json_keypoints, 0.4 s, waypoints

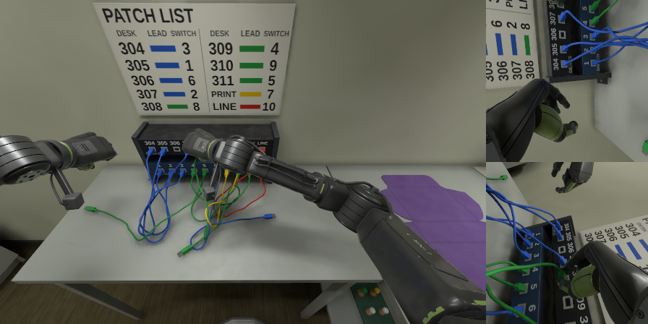R 560 143 984, 69 13 -71, 21 90 38, 2, tips 17 34 124, 17 58 125, 6 45 63, -10 43 56, -22 42 51. L 492 411 1005, 44 55 -71, -78 62 -1, 16, tips 15 -25 124, 15 -69 125, 6 -43 74, -10 -40 66, -22 -39 59. Base. Head 0 42. Camera 105 3 1350, 75 0 -66, 0 -100 0
{"right": {"points": [476.7, 127.2, 1069.5, 557.3, 133.0, 980.2, 562.1, 153.0, 988.5], "thumb": [16.5, 34.4, 124.4], "index": [17.3, 57.7, 125.3], "middle": [6.3, 45.3, 62.9], "ring": [-9.9, 42.5, 56.0], "little": [-22.1, 41.7, 50.8]}, "left": {"points": [438.8, 345.5, 1090.1, 477.8, 422.5, 1004.9, 505.7, 400.4, 1005.1], "thumb": [14.9, -25.3, 124.2], "index": [15.0, -68.6, 125.0], "middle": [5.9, -43.2, 73.6], "ring": [-9.6, -40.3, 65.7], "little": [-21.5, -38.8, 59.4]}, "base": [0.0, 0.0, 0.000], "head": [0.000, 0.726]}

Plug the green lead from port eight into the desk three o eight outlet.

{"right": {"points": [473.8, 125.8, 1068.4, 554.7, 131.9, 979.4, 559.2, 150.5, 987.2], "thumb": [14.6, 52.3, 118.5], "index": [19.0, 42.5, 119.3], "middle": [6.3, 45.4, 63.0], "ring": [-9.9, 42.7, 55.9], "little": [-21.6, 41.3, 51.0]}, "left": {"points": [439.3, 345.5, 1089.9, 478.4, 422.5, 1004.7, 506.1, 400.4, 1004.9], "thumb": [15.4, -25.2, 124.2], "index": [14.6, -68.4, 124.6], "middle": [5.7, -43.3, 73.3], "ring": [-9.6, -40.4, 65.2], "little": [-21.2, -38.9, 59.0]}, "base": [0.2, 0.0, 0.000]}
